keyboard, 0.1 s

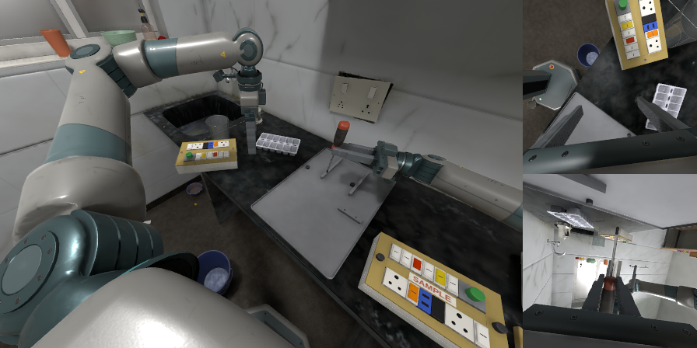R 250 351 469, -92 0 39, -39 0 -92, 27. L -31 342 515, 1 100 0, -1 0 100, 128. Base. Camera 1387, 0 71 70, 100 0 0

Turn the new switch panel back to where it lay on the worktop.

R> x10 L> a20 f7 w12 e7
